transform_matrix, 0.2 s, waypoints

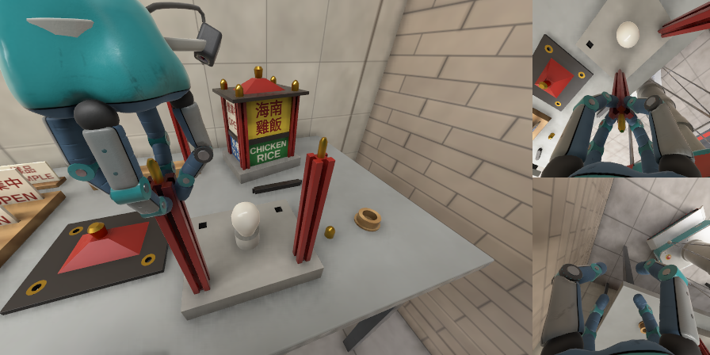R 387 -418 130, 1 0 -100, -19 98 0, 55, tips 0 -34 123, 34 0 123, 0 34 123, -34 0 123. L 255 142 205, 0 -2 -100, 52 -86 2, 12, tips 0 12 122, 13 0 121, 0 -13 121, -13 0 121. Base. Head 15 35. Camera 161 22 306, 79 21 -57, 26 -97 0
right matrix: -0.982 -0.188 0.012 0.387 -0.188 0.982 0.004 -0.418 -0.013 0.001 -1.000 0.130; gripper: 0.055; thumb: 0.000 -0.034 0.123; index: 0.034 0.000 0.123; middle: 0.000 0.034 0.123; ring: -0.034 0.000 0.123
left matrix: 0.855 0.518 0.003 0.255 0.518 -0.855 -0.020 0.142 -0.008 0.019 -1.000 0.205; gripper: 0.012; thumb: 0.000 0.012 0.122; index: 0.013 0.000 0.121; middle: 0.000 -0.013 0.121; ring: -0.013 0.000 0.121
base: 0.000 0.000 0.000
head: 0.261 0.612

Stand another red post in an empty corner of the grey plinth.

right matrix: -0.982 -0.188 0.010 0.388 -0.188 0.982 0.003 -0.418 -0.010 0.001 -1.000 0.130
left matrix: 0.855 0.519 -0.005 0.255 0.519 -0.855 -0.015 0.144 -0.012 0.011 -1.000 0.193; gripper: 0.000; thumb: 0.000 -0.013 0.104; index: -0.020 0.000 0.095; middle: 0.000 0.019 0.095; ring: 0.020 0.000 0.095
head: 0.260 0.612
